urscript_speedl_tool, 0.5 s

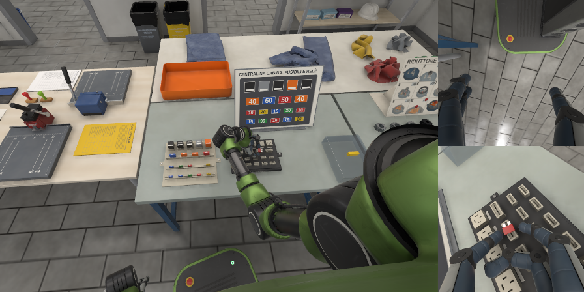R 181 811 519, 60 80 -8, -39 20 -90, 6, tips 0 -23 146, 12 21 147, -12 -21 97. L -272 935 -69, -3 100 3, 24 4 -97, 126, tips 0 75 145, 12 -74 147, -12 -74 147. Base. Head -21 56. Camera 1655, 0 83 56, 100 0 0

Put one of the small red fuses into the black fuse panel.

speedl(in_tool([0.000, 0.000, 0.000, 0.01, 0.00, -0.02]), a=5) # right
rq_move(255) # right
set_thumb([0.000, 0.024, -0.002]) # right
set_index([0.000, -0.020, -0.002]) # right
set_middle([0.000, 0.000, 0.000]) # right
speedl(in_tool([0.000, 0.000, 0.000, 0.00, 0.00, 0.00]), a=5) # left
rq_move(0) # left
set_thumb([0.000, 0.000, 0.000]) # left
set_index([0.000, 0.000, 0.000]) # left
set_middle([0.000, 0.000, 0.000]) # left
set_base([0.000, 0.000, 0.000])
set_head([0.00, 0.00])
